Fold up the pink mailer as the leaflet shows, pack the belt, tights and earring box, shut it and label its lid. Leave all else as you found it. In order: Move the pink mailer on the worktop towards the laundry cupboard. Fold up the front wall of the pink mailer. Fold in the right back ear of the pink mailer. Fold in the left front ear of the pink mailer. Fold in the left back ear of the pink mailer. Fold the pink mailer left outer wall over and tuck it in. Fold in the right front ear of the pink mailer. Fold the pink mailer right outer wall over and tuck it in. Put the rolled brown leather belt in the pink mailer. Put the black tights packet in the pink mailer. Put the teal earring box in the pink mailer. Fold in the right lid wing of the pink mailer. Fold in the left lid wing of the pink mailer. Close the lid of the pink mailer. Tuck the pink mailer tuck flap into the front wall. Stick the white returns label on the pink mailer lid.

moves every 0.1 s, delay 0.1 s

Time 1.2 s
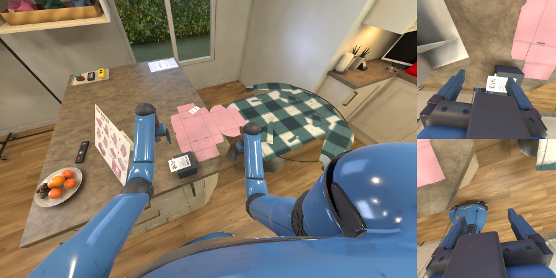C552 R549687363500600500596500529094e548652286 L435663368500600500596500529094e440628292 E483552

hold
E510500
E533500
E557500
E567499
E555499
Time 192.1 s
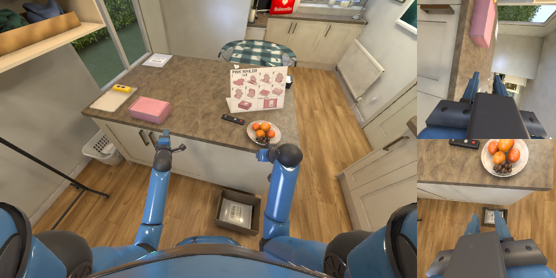C552 R562651344500585553600500500035e558655254 L444655382487524596507404526034e448656247 E500552

B486451500
B486450500
B486449500
B486448500
B486447500
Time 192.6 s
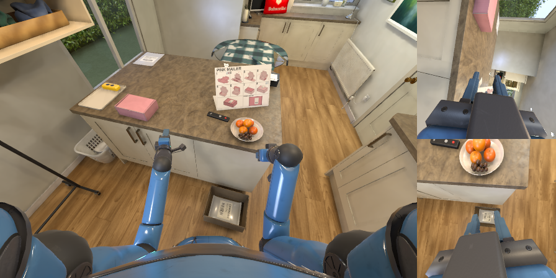C552 R562651344500585553600500500035e558655254 L444655382487524596507404525034e449656247 E500552

B485446500
B484445500
B484445500
B485445500
B485445500
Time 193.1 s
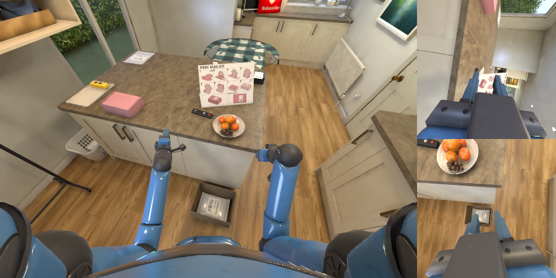C552 R562651344500585553600500500035e558655254 L444655382487524596507404525034e449656247 E500552

B485445501
B485445501
B485446500
B485447500
B485447500
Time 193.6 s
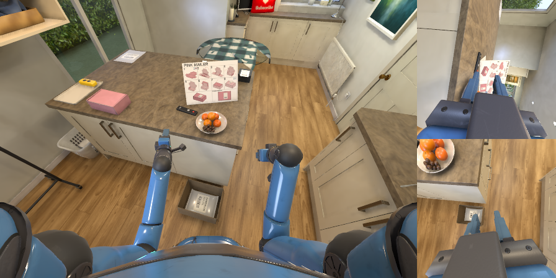C552 R562651343500585553600500500035e555655254 L444655382487524596507404526034e446656247 E500552

B485448500
B486449500
B486451500
B487452500
B487454500
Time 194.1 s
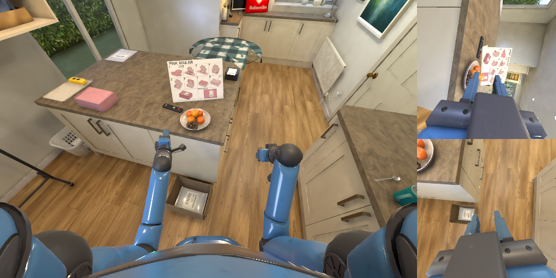C552 R562651344500585553600500500035e557655254 L443655382487524596507404526034e448656247 E500552

B488455500
B488457500
B488459500
B489461500
B490463500
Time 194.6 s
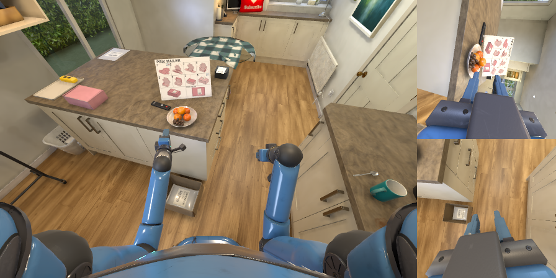C552 R562651344500585553600500500035e556655254 L443655382487524596507404526034e447656247 E500552

B491466500
B491468500
B492471500
B492473500
B493476500
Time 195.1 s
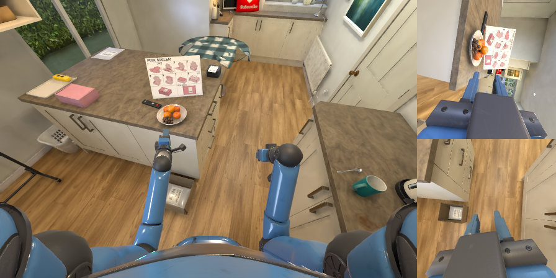C552 R562651344500585553600500500035e556655254 L443655382487524596507404526034e447656247 E500552

B494479500
B495482500
B496484500
B497487500
B497491500
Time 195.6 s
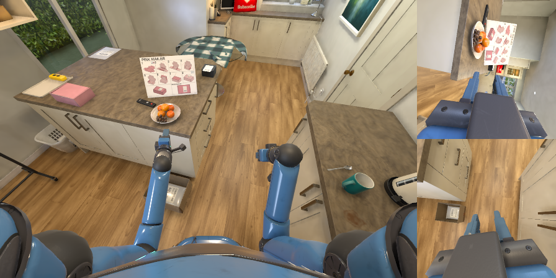C552 R562651344500585553600500500035e555655254 L444655382487524596507404525034e446656248 E500552

B498494500
B499496500
hold
B501499500
B504499500
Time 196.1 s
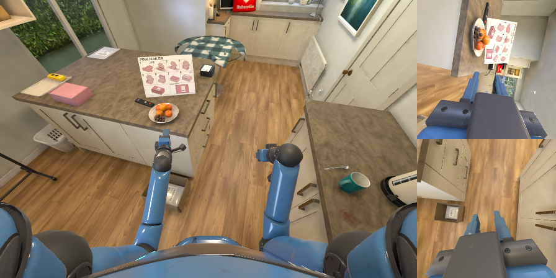C552 R562651344500585553600500500035e555655255 L444655383487524596507404525034e446656248 E500552

B506498500
B508498500
B510497500
B512496500
B513496500
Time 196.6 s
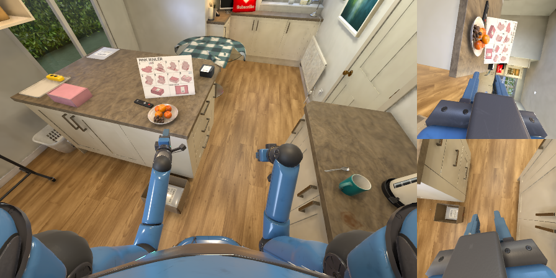C551 R562651344500585553600500500035e555655255 L444655383487524596507404525034e446656248 E500552

B515495500
B517494500
B519494500
B521494500
B523493500
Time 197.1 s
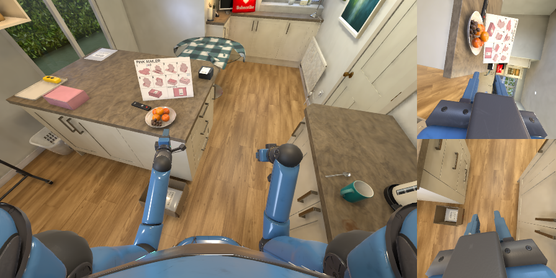C551 R562651344500585553600500500035e555655256 L444655383487524596507404525034e446656249 E500552

B524492500
B526492500
B528491500
B529491500
B530490501
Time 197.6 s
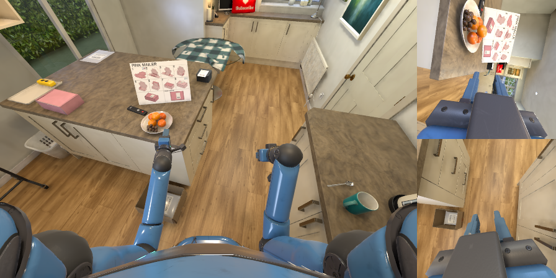C551 R562651344500585553600500500035e555655255 L444655383487524596507404525034e446656248 E500552

B532490501
B533489500
B534489500
B535489500
B537489500
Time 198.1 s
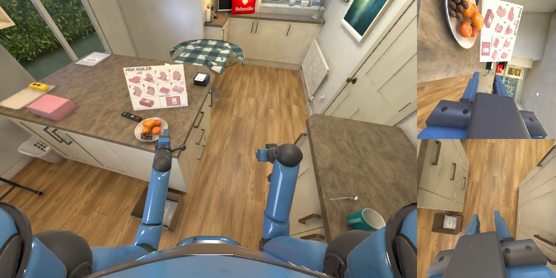C552 R562651344500585553600500500035e555655255 L444655382487524596507404526034e446656248 E500552

B538488500
B538487500
B539487500
B540488500
B540488500
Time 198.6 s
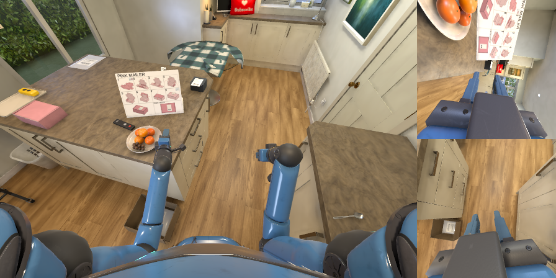C552 R562651344500585553600500500035e555655257 L444655382487524596507404526034e446656250 E500552

B541487501
B542486501
B542486500
B542487500
B542487500
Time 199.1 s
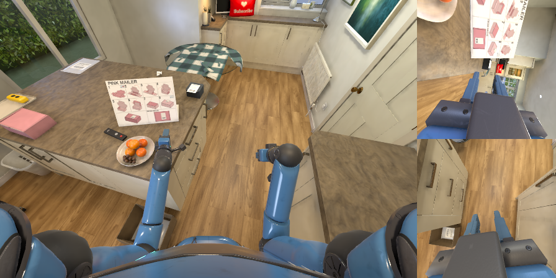C552 R562651344500585553600500500035e555655254 L444655382487524596507404526034e446656248 E500552

B542486500
B542486500
B542487500
B542487500
B542487501
